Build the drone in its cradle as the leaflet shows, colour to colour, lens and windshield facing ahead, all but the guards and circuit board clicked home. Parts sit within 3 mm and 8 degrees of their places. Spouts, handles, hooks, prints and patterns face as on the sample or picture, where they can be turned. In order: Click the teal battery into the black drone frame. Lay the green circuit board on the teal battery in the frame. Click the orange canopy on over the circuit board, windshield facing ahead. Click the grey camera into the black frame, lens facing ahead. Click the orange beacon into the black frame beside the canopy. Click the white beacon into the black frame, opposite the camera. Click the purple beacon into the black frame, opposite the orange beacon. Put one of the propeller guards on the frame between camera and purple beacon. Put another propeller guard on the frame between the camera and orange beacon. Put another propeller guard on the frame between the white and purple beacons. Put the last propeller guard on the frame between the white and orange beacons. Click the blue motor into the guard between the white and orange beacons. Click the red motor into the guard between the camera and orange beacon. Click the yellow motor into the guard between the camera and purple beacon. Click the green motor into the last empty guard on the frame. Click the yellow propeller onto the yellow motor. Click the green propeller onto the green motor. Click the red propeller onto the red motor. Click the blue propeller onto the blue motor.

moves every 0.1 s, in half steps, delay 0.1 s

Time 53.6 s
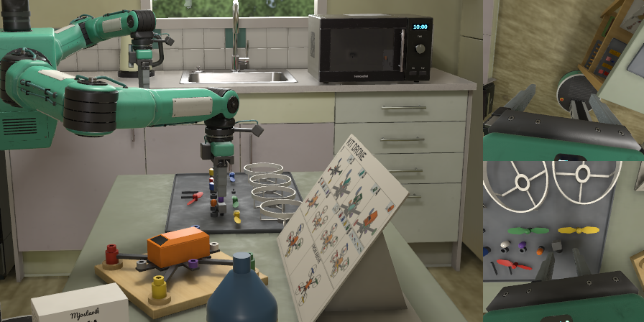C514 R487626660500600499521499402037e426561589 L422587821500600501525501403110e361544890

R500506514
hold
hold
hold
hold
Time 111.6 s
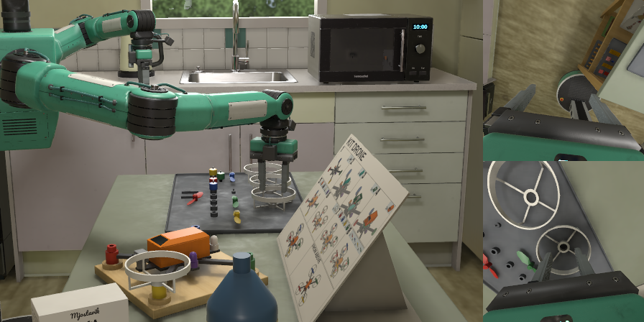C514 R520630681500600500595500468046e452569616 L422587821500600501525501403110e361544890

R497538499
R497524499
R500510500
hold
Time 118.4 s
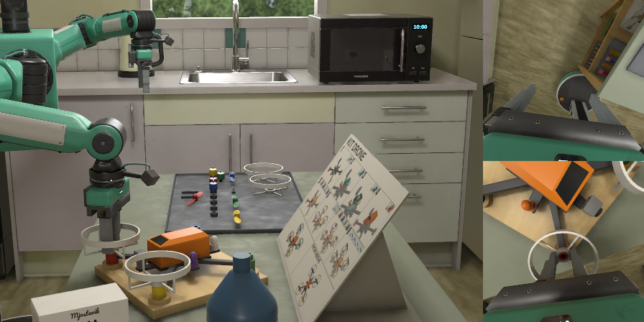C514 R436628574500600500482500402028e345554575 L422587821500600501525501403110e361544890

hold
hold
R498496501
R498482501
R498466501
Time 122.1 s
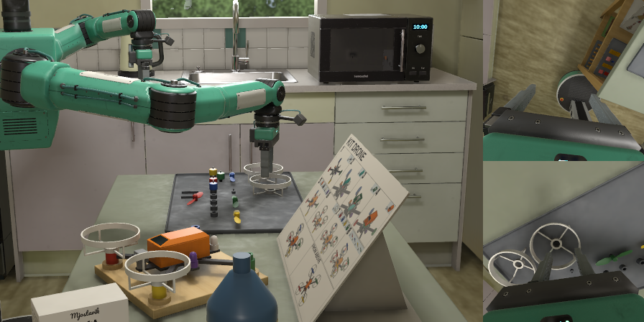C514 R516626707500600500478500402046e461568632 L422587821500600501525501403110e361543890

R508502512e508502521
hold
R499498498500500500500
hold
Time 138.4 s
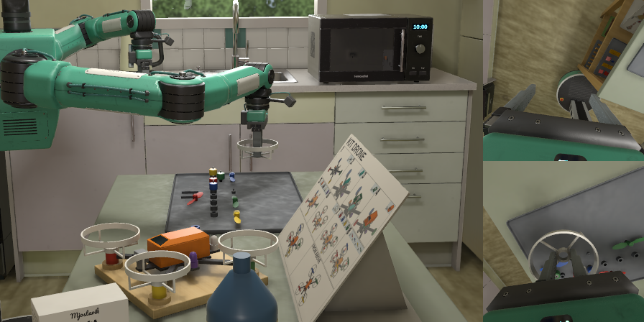C514 R510617723501600500488500401028e464565641 L422587821500600500525501403110e360544890

R469478399
R469482399
R471486398498502501500
R471490398e449488423
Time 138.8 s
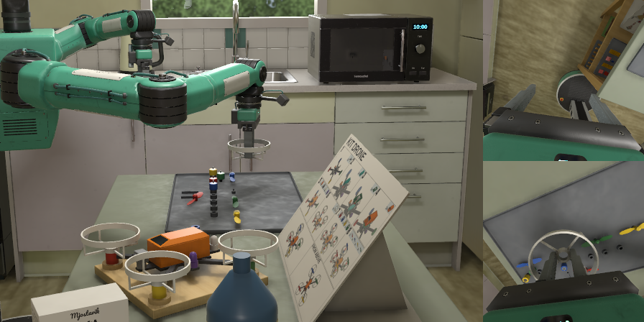C514 R504612701500600501488501401028e455563621 L422587821500600500525501403110e360544890

R469492399
R469494399
R469496399
R469496399500502500500
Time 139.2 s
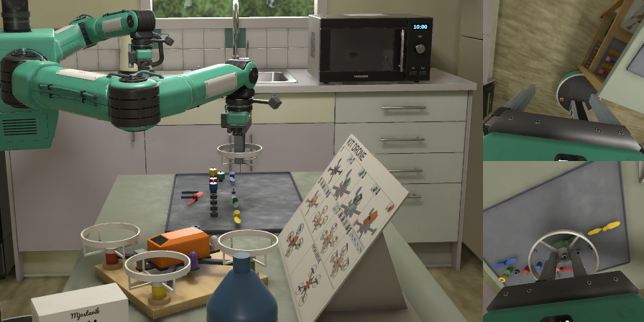C514 R498611679500600500487500401028e443561603 L422587821500600501525501403110e361544890

R468498397
R468498397
R469496399498502501500
R472496400
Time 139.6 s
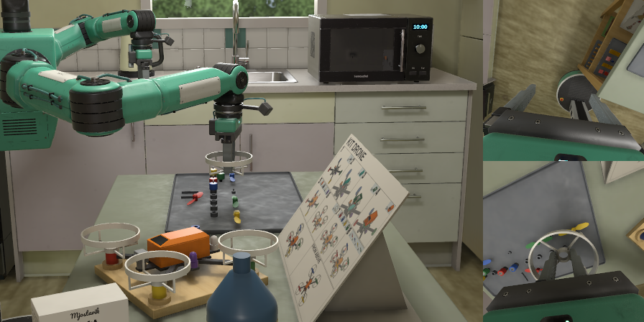C514 R491611657500600500486500401028e426561589 L422587821500600501525501403110e361544890

R470496401
R469494399500502500500
R469494399
R469494399
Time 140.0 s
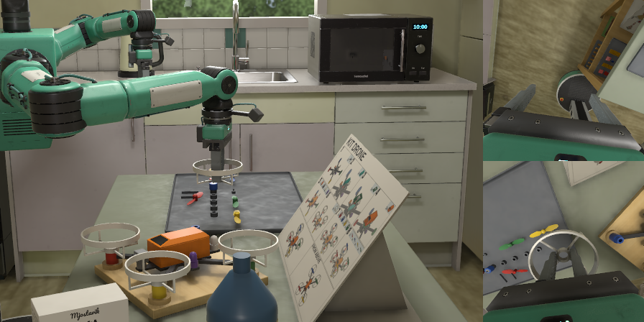C514 R485610635500600500484500401028e410559580 L422587821500600501525501403110e361544890

R469494399
R469498399500502500500
R470506405
R475526423
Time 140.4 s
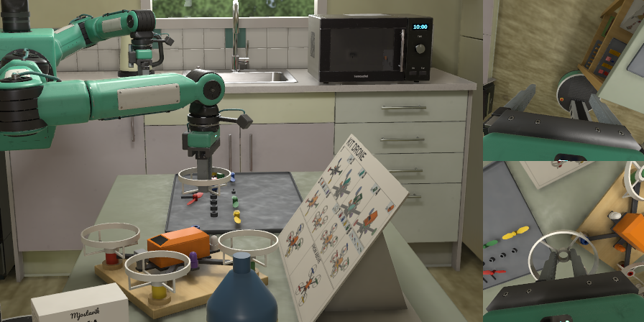C514 R479610613500600500484500401028e394557575 L422587821500600501525501403110e361544890

R483542447
R490542473
R496534493
R498524501
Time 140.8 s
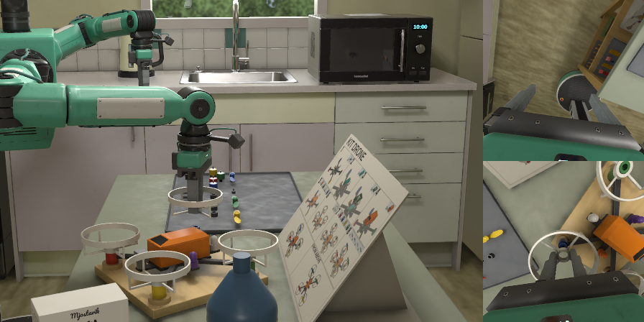C514 R476617600500600500483500401028e387556573 L422587821500600501525501403110e361544890

R498516501
hold
R497500502
hold
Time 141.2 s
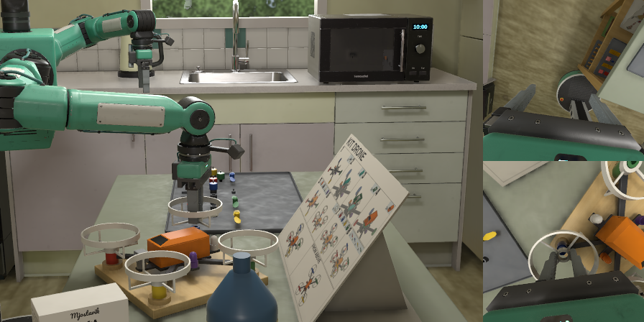C514 R476622600500600500483500401028e387556573 L422587821499600501525501403110e361544890

hold
R498498501
hold
R499498503
hold
R498496504
hold
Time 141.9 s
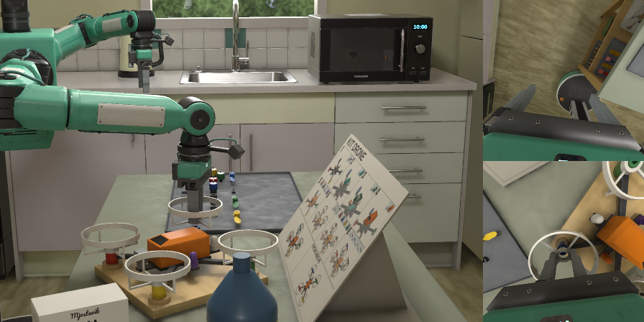C514 R476622600500600500483500401028e387556573 L422587821500600501525501403110e361544890

hold
hold
R498506501
R497514502
R497518502
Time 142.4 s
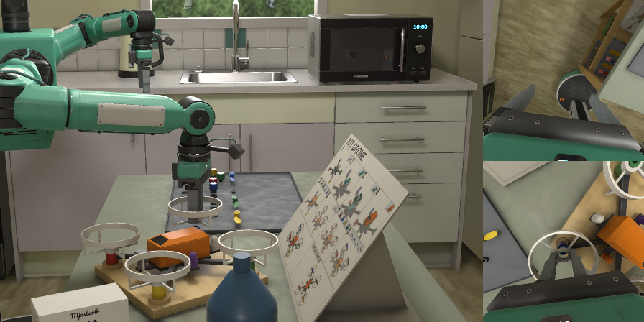C514 R476622601500600500483500401028e387556573 L422587821500600501525501403110e361544890

R497520502
R498516501
R498510501
R498504501
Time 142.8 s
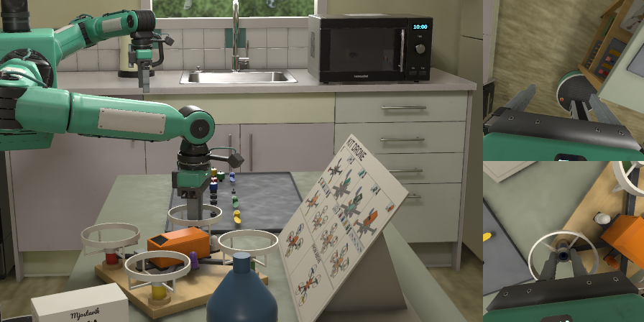C514 R475627601500600500483500401028e388556573 L422587821500600501525501403110e361544890

hold
hold
R497500499500502500510
hold
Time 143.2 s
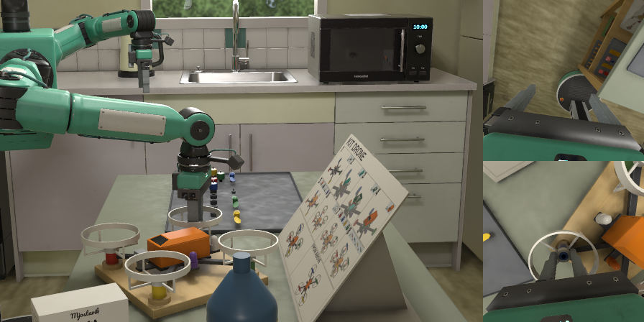C514 R475627601500600500483500401028e388556573 L422587821500600501525501403110e361544890

hold
hold
R498488501e501508497
R498474501
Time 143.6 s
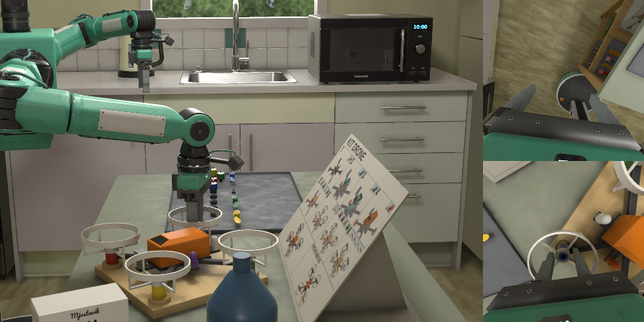C514 R475628601500600500482500402038e388556573 L422587821500600501525501403110e361544890

R498458501
R498444501
R500436514
R501434539
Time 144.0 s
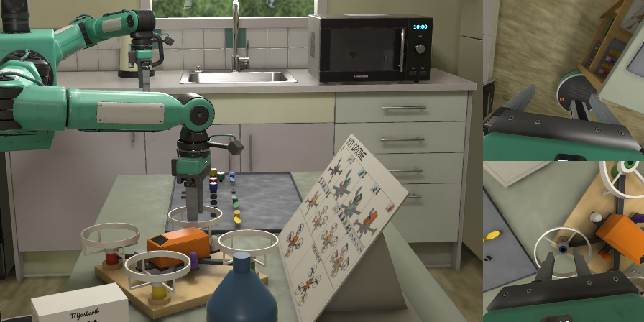C514 R475618601500600500482500402038e386556573 L422586821500600501525501403110e361544890

R502450567
R504478592
R504496607
R504502611
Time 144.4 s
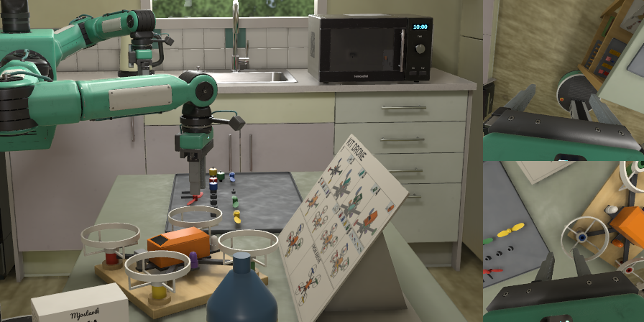C514 R476610614500600500482500402038e392557574 L422587821500600501525501403110e361544890

R504504611
R504504611e572506523
R503502609e575502528
R504500611e578504533
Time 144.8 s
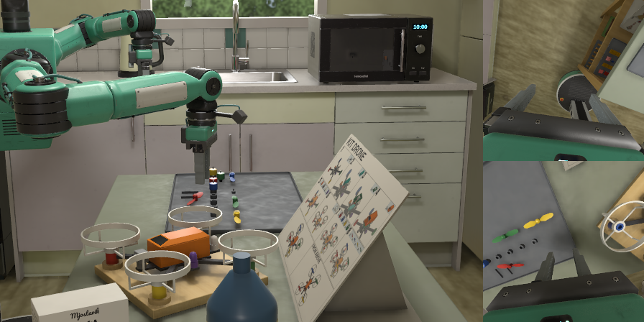C514 R477611638500600500482500402038e406559578 L422586821499600501525501403110e361544890

R504500611e582506540
R503502609
R503506609
R503514609
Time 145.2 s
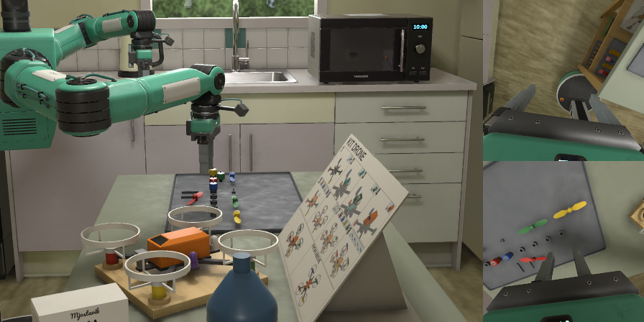C514 R478612665500600500482500402038e423560587 L422587821500600501525501403110e361544890

R504522607
R504528604
R503532602e571512571
R502538600e566514574
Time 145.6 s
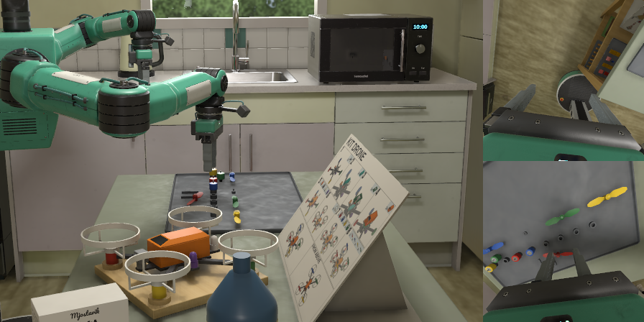C514 R479616685500600500482500402038e440564601 L422587821500600501525501403110e361544890

R502538593
R504536581
R501532561
R500520540
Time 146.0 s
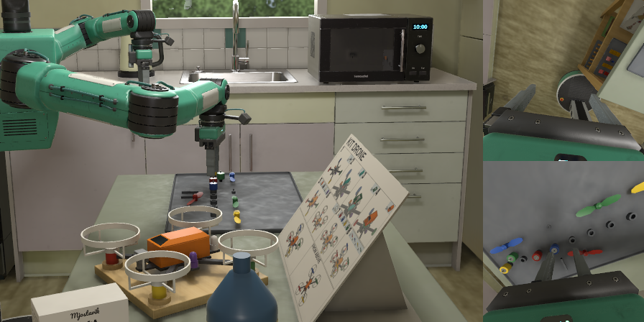C514 R480626707499600500482500402038e452568616 L422587821500600501525501403110e361544890

R500510522
R498502508
hold
R499498498
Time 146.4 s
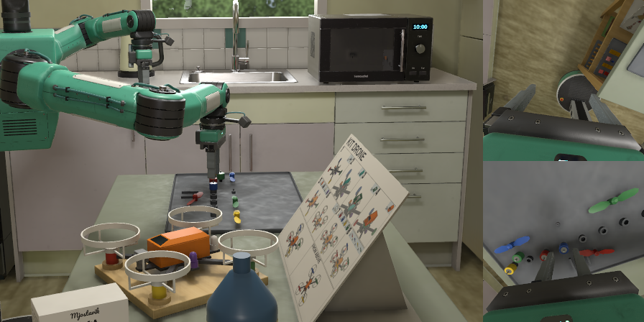C514 R480628711500600500482500402038e455570622 L422587821500600501525501403110e361544890

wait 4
R498498497
hold
hold
hold
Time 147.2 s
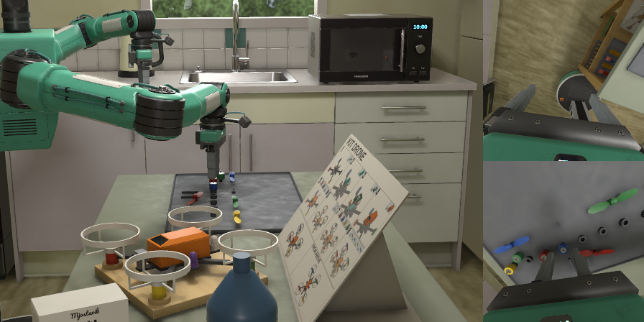C514 R481628711500600500482500402038e455570621 L422587821500600501525501403110e361544890

R497508499
R497518499
R497528499
R499532498499498498500
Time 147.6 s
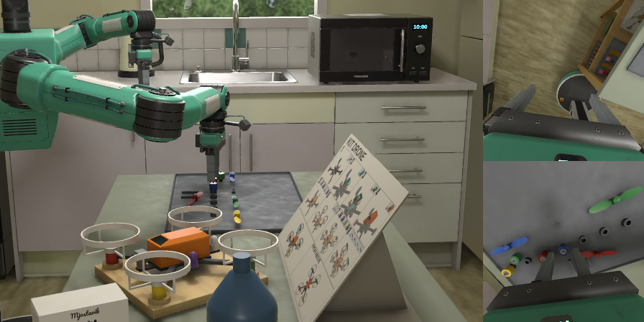C514 R480631711500600500482500402038e455571621 L422587821500600501525501403110e361544890

R497528499
R497518499500500500500
hold
hold
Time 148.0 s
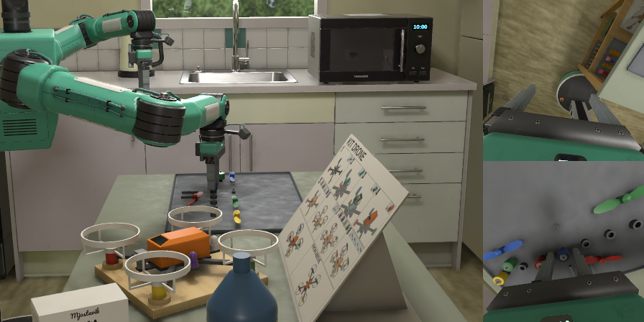C514 R480636711500600500483500401038e455573622 L422587821500600501525501403110e361544890

R499498498500500500471
hold
hold
hold
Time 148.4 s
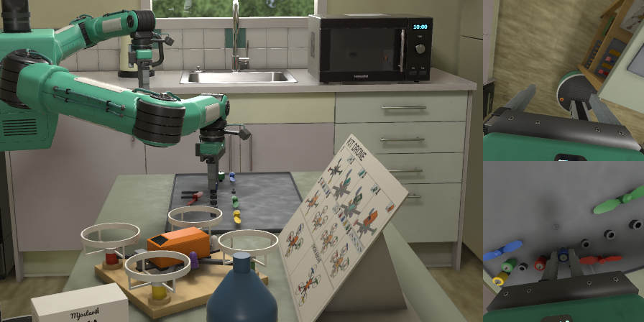C514 R480636711500600500483500401021e455573622 L422587821500600501525501403110e361544890

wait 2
R498486501
R498472501
R497458499
R498448497
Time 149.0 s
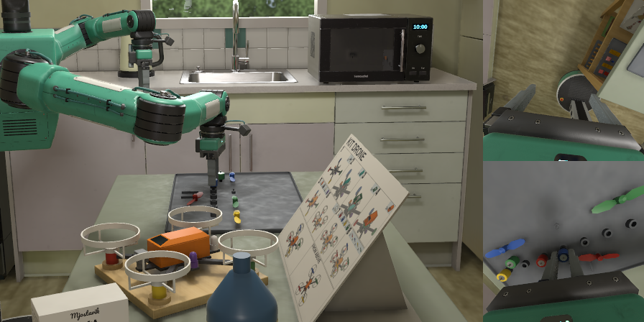C514 R480632711500600500483500401021e455572622 L422587821500600501525501403110e361544890

R498434482500504500500
R499426461500508500500
R495436432500512500500e466464443
R494450412500512500500
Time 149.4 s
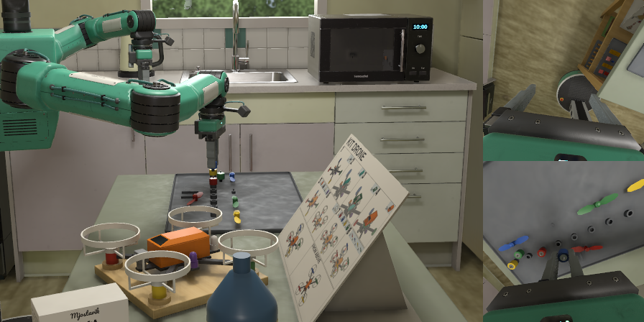C514 R480618706500600500479500402021e453567618 L422587821500600500525501403110e361544890

R493462400500512500500
R492468398500512500500
R492474398500512500500
R494480397498512501500
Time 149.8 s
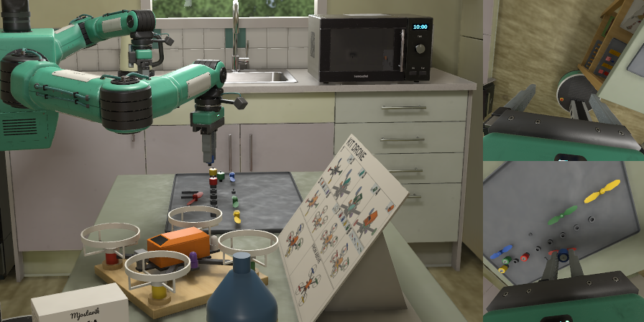C514 R479611687500600500471500404021e441562602 L422587821500600501525501403110e361544890

R493486396498512501500
R493490396500512500500
R493494396500512500500
R493496396500512500500
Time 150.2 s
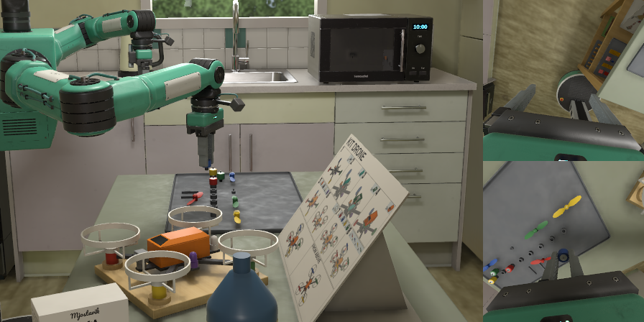C514 R478608661500600500461500408021e424560588 L422587821500600501525501403110e361544890

R493496396500512500500
R493496396498514501500
R493496396497514499500
R492494398499512498500
